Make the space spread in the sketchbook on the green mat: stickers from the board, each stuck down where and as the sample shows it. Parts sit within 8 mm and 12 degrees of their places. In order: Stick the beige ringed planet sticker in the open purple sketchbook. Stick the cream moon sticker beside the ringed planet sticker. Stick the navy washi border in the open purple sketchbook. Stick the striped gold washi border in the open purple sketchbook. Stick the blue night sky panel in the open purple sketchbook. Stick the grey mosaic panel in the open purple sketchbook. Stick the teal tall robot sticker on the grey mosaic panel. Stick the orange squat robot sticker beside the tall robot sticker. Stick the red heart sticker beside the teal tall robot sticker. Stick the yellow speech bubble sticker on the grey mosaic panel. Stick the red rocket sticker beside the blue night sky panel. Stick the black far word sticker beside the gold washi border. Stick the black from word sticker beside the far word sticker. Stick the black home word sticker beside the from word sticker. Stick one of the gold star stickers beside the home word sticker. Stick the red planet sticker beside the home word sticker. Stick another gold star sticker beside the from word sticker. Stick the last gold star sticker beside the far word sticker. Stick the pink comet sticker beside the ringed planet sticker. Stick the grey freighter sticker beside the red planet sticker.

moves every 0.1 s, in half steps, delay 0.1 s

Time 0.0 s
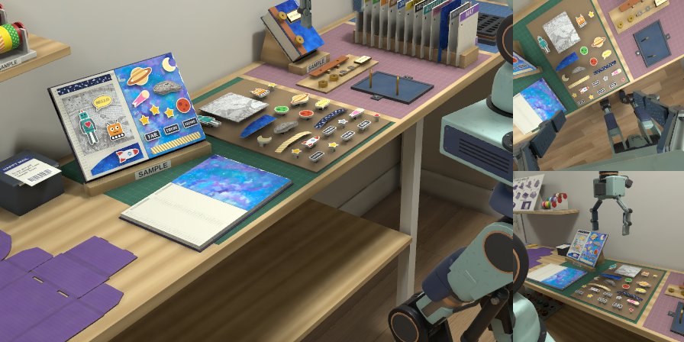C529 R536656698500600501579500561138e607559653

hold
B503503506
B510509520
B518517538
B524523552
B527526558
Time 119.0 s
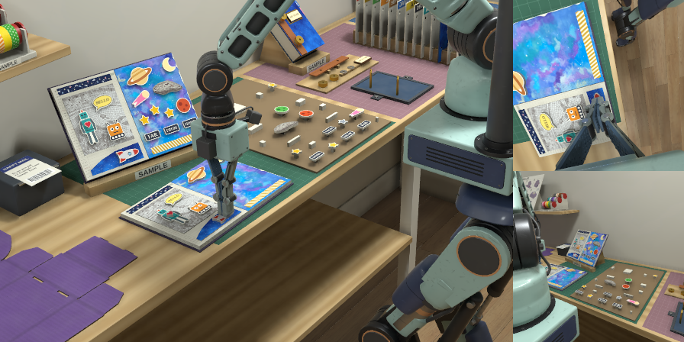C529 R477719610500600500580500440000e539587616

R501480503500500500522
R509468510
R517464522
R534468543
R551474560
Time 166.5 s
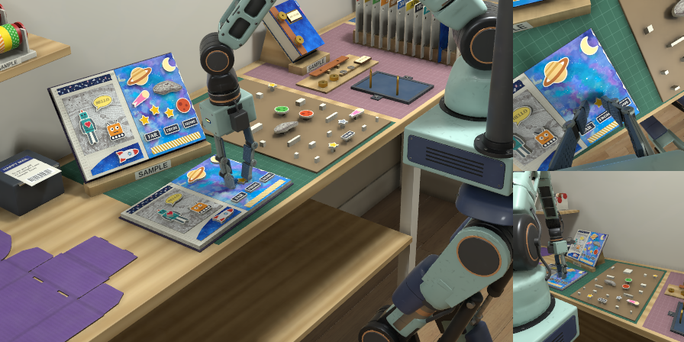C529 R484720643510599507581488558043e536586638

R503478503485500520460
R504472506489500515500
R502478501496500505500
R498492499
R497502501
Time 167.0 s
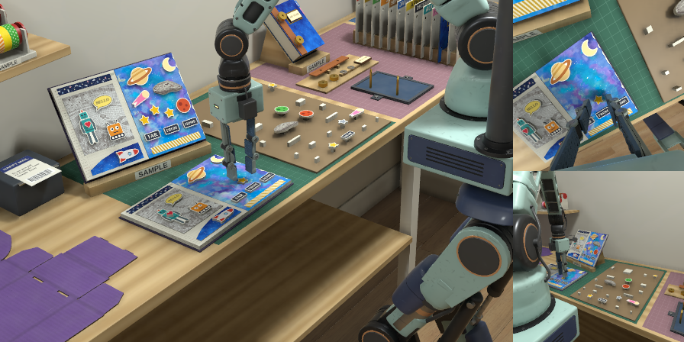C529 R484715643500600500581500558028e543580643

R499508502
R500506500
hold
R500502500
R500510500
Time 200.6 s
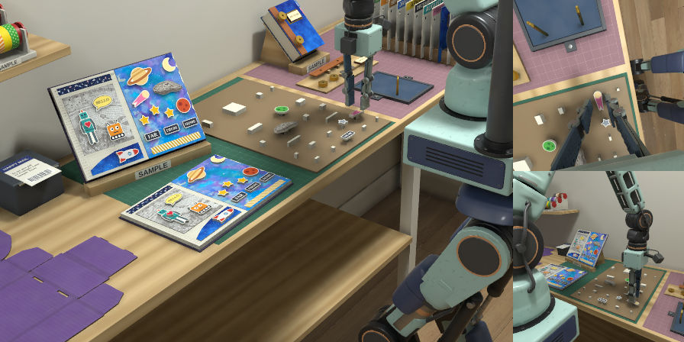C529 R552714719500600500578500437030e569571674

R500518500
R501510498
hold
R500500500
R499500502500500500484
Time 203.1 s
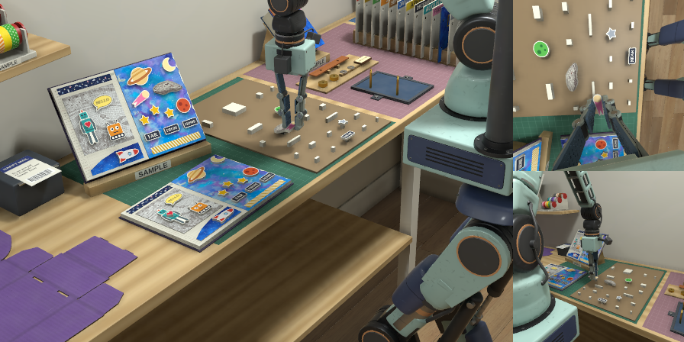C529 R510708681500600500590500457018e557570652

R424502429499488502500
R423500431499488502500
R425500431499490502500
R425502430499490502500
R425504431499488502500
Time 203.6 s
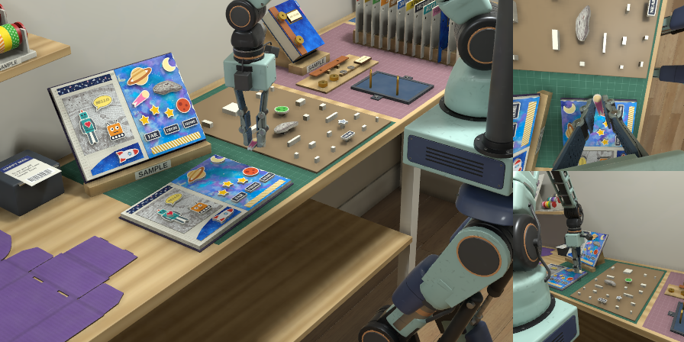C529 R489708662501600500594499467018e547576643

R426506434499488502500
R433512437499490502500
R444518446499490502500
R461522464499490502500
R476522479
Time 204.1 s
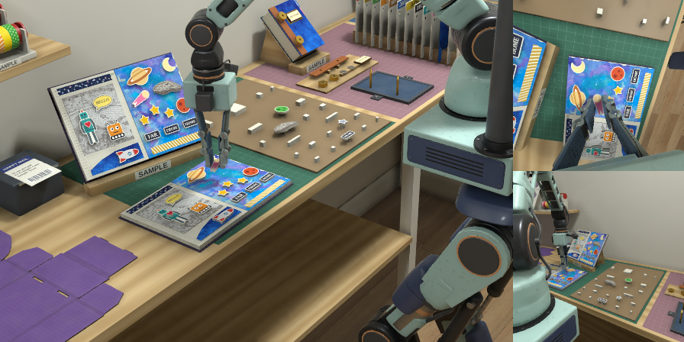C529 R470711644501600500597499477018e537585636

R489516491500498500500
R497508497
hold
hold
R499500502
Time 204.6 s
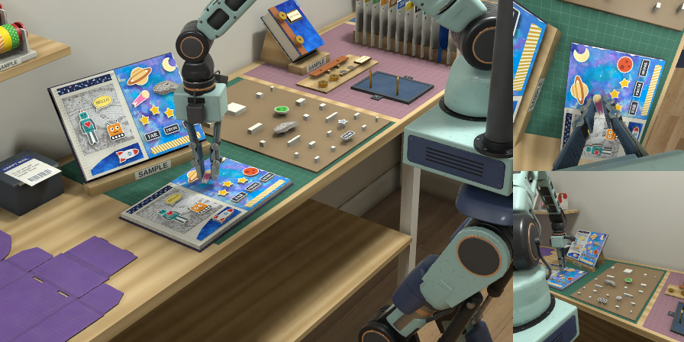C529 R467715641501600500598499480018e534589634

hold
R500502500
R500510500
R499518502
R499518502
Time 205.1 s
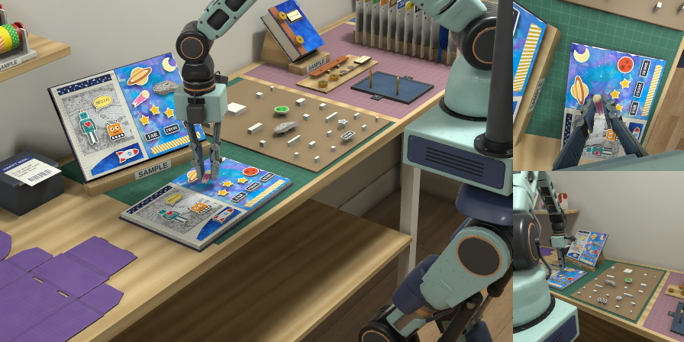C529 R467715641500600500598500480018e533590634

R502516501
R500512500
R500508500499500502510
R500502500499500502505
hold
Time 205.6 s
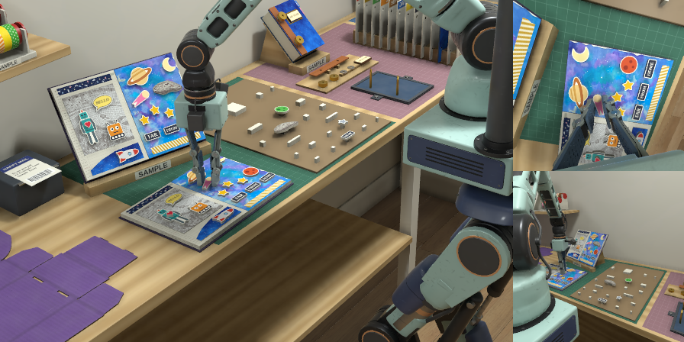C529 R467719642500600500598500480018e532591635

R500500500
R500500500
R500492500
R500482500
R500484500
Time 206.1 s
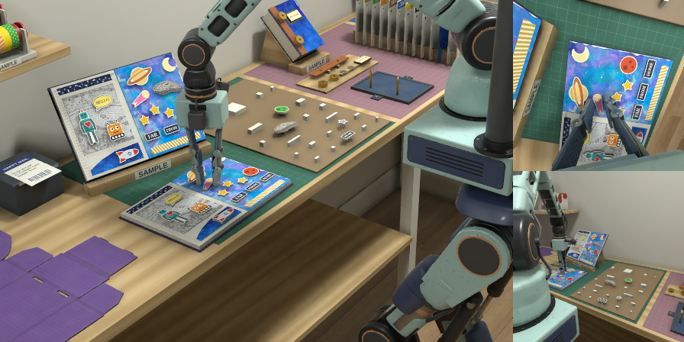C529 R467718642500600500598500480023e532591635

hold
R500498500
R500500500500500500484
R500500500
hold
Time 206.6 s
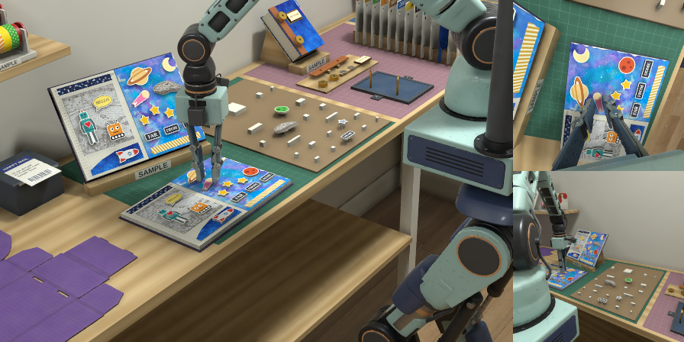C529 R467716642500600500598500480016e533590635

hold
hold
R500506500
R500514500
R500516500
R500512500
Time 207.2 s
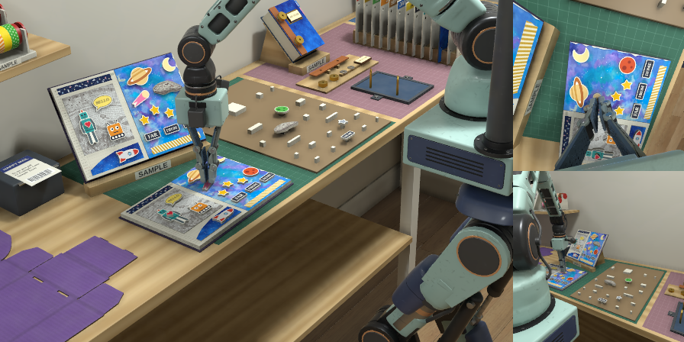C529 R467717642500600500598500480004e533591635

R500506500
hold
hold
R500492500
R502478501501500498535
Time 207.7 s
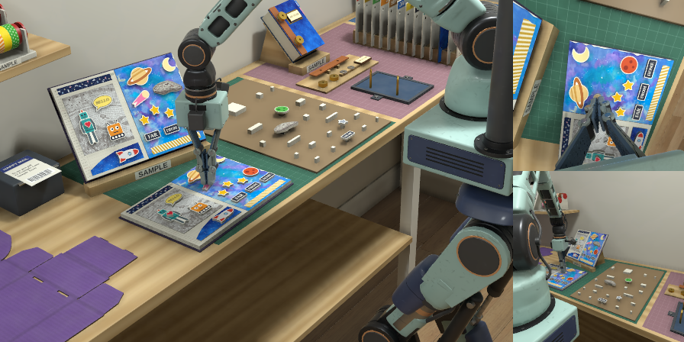C529 R467719642499600500598500480001e532591635

R509468510500504500500
R516466524500508500500
R530468547500512500500
R544472566500516500500
R555480582500518500500
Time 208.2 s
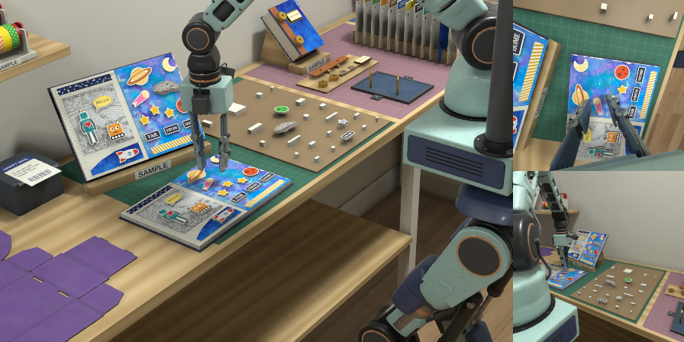C529 R470711647500600500597500474041e537585637

R560488590501518498500
R559494592501518498500
R560498590500518500500
R560500590500516500500
R559500592501516498500
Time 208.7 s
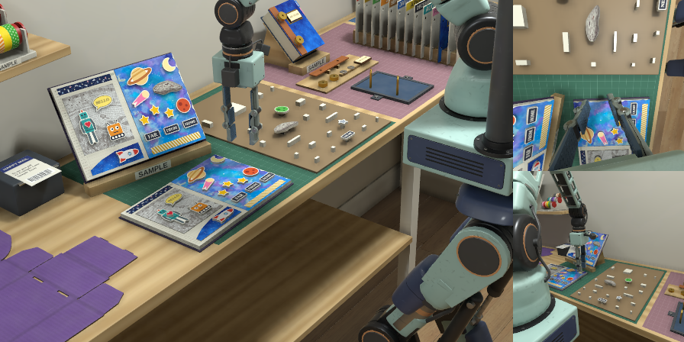C529 R487708671499600500591501458041e545578647

R559502592501518498500
R561506588500518500500
R555508580500518500500
R545512569501516498500
R532516548501514498500
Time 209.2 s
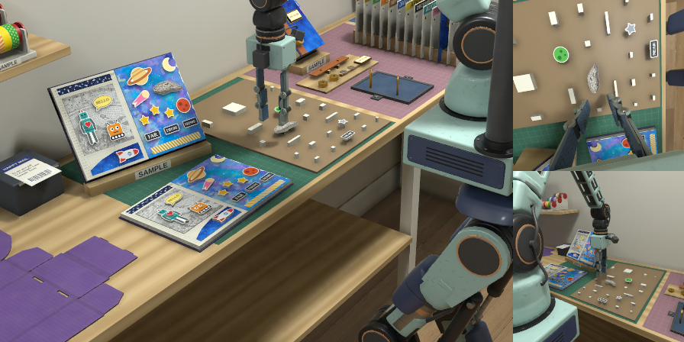C529 R503709695499600500583500444041e551576658

R518518529500510500500
R508512512
R501506503
hold
R500502500
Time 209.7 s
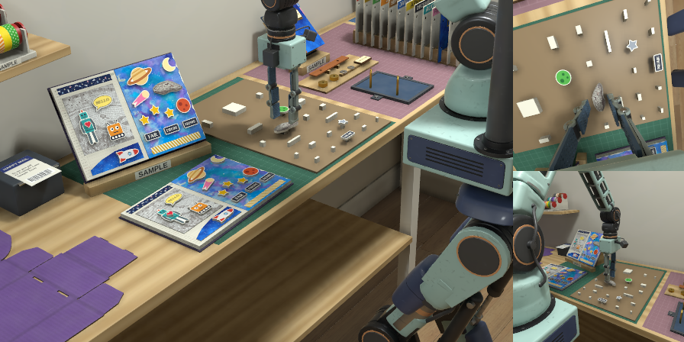C529 R508713703500600499578500438041e550578662

hold
hold
R500512500
R499522502e493512512
R497524501e491512511
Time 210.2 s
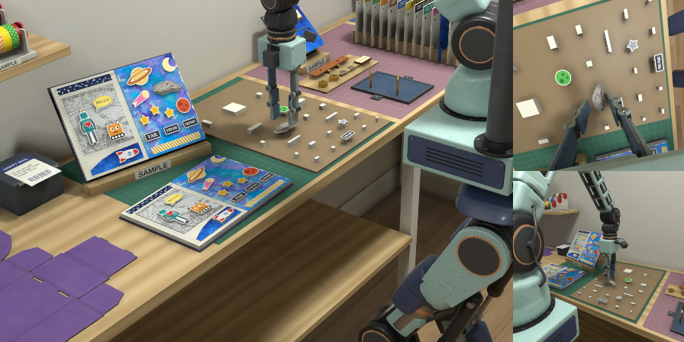C529 R508714703500600500578500438041e550578663

R500520500e492510508
Re496504505
hold
R500500500
R500502500500500500484
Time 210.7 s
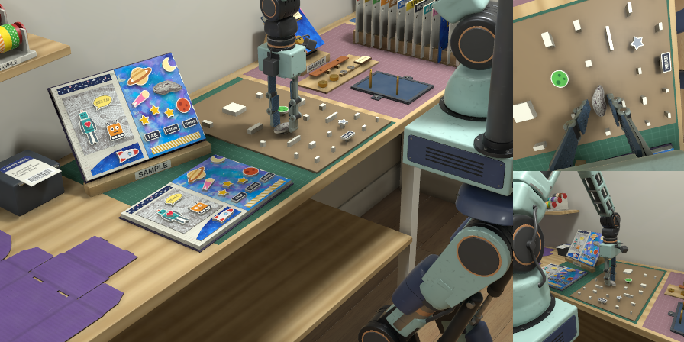C529 R508718703500600500578500438041e548580665

R500500500
hold
hold
R498496499
R500486500
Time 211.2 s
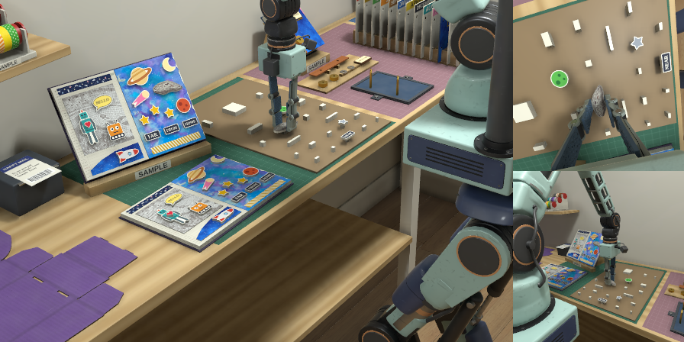C529 R508718703500600500578500438028e548581665

R498474499
R493468491
R486472477
R472476458
R459480437501498498500
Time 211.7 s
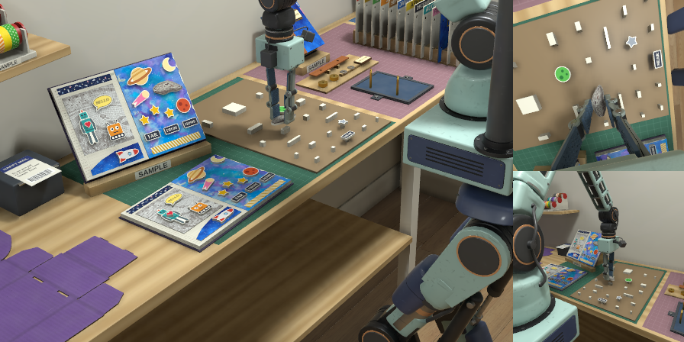C529 R506712701500600500578500438028e550577661

R449486424
R443490418500498500500
R444496416
R442500415499498502500
R444504416
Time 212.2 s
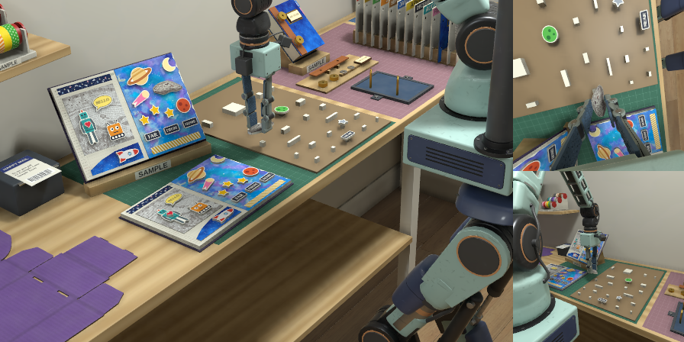C529 R494708682501600500579500439028e547577649

R442506415500498500500
R450512423
R458518435
R470522457499498502500
R480522474
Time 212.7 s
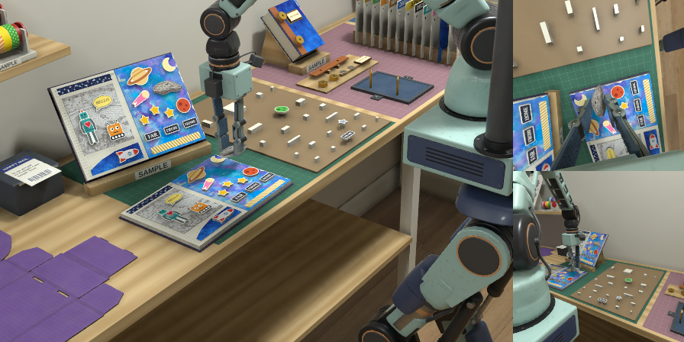C529 R478711659501600501580500440028e539583638

R492516488
R499508497
hold
hold
hold
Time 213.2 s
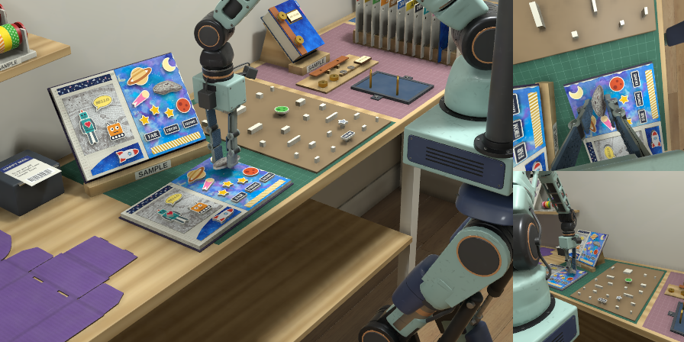C529 R475714655500600500580500440028e537585637

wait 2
R500508500
R503518499
R503520499
R500516500
R500510500
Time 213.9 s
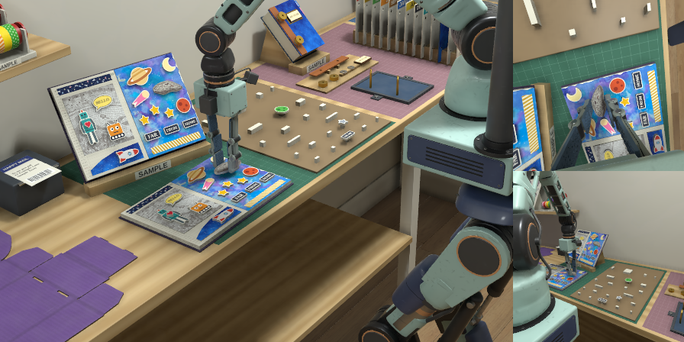C529 R476717655500600500580500440028e536586637

R500508500500500500510
R500504500500500500505
hold
hold
R500498500
R500492500
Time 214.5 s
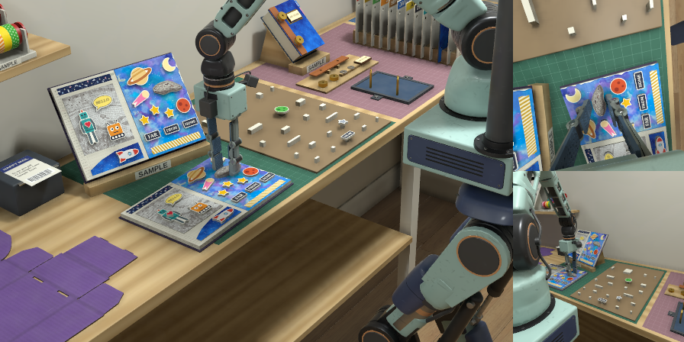C529 R475719655500600500580500440034e535587637

R500484500
R500486500
R500492500
hold
hold
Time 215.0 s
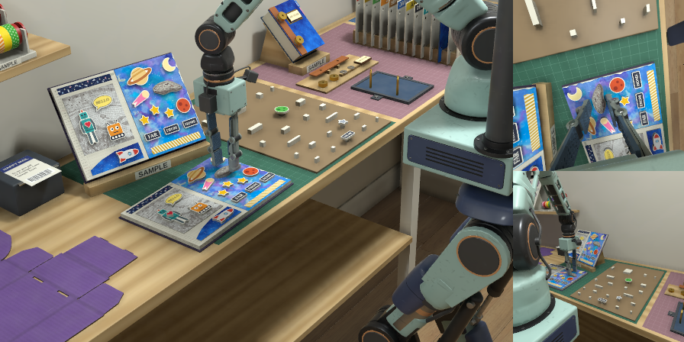C529 R475716655500600500580500440034e536586637

R500500500500500500474
hold
hold
hold
hold
hold
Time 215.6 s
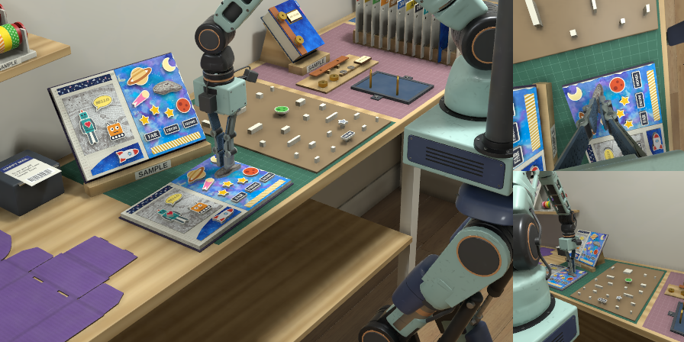C529 R475716655500600500580500440005e536586637

hold
R500506500
R500514500
R500516500
R500512500
R500508500
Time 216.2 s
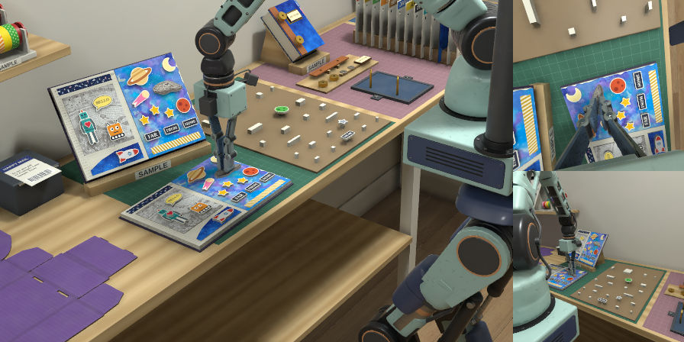C529 R475719655500600500580500440005e535587637

hold
hold
R500492500
R502478501500500500540
R509468499500500500540
R517462496500500500540
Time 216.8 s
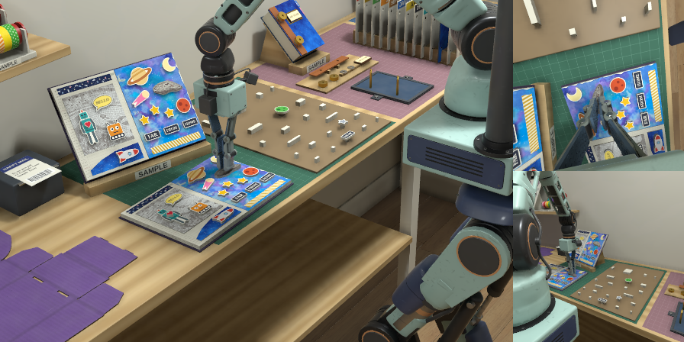C529 R475717655500600500580500440006e536586637

R531450493500500500540
R546438493500500500540
R558430492500500500540
R562430491499500497540
R565432490499500497540
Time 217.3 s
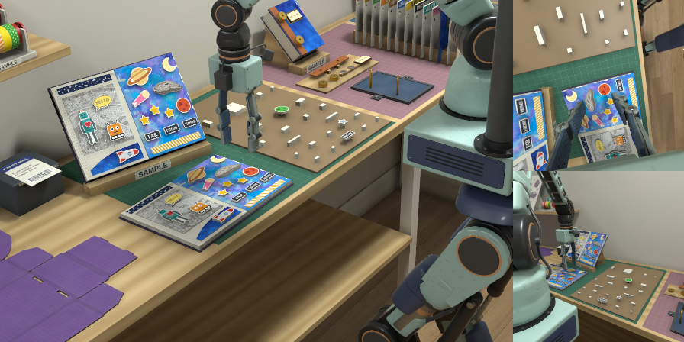C529 R485702653499600500580501440068e549574635

R563438490501500498540
R563438490501500498540
R562442491499500497527
R555450493
R546458493501500498500
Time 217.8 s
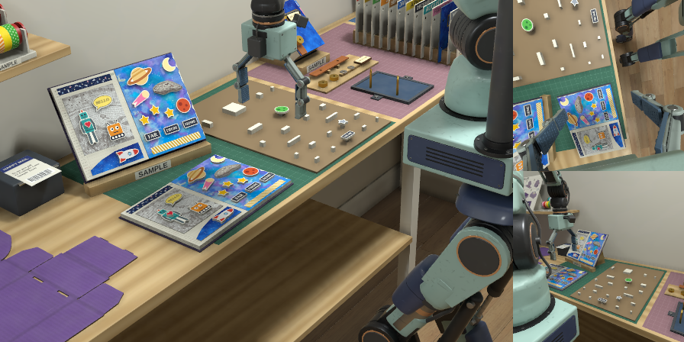C529 R503684651499600500580501440137e572562635

R535470495
R520482498
R509492499
hold
hold
